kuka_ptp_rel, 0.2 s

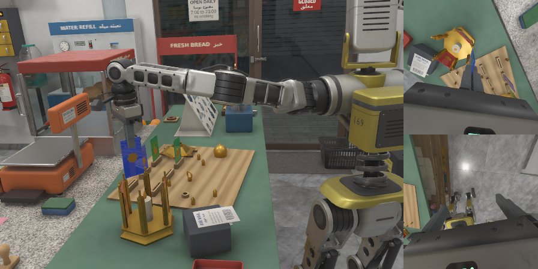R joints 154 37 -126 89 -43 101 -139, 388 -217 416, 0 0 -100, 0 -100 0, 110. L joints 60 124 -65 58 -76 98 50, 39 739 255, 1 0 -100, 93 37 1, 2. Torso joints 462. Base. Camera -899 686 603, 93 -16 -34, -18 -98 -5

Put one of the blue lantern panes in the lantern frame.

L: PTP_REL {A1 0.85, A2 0.10, A3 -1.43, A4 0.74, A5 0.08, A6 -0.92, A7 0.23}
L: GRIP(0.0)
